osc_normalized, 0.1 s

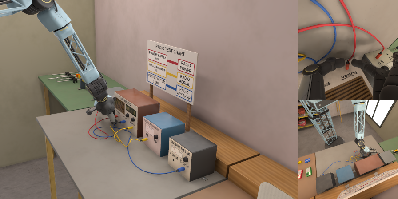R 915 -54 36, 56 12 -82, 42 82 40, 16, tips 0 -21 158, 30 125 156, 0 19 160, -30 125 157. Camera -293 -934 680, 83 44 -34, 48 -88 3

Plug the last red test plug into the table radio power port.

[0.000, 0.000, -0.006, 0.000, 0.000, 0.000, 0.91, 0.000, 0.006, 0.000, 0.000, 0.000, 0.000, 0.000, -0.006, 0.000, 0.000, 0.000, 0.000]
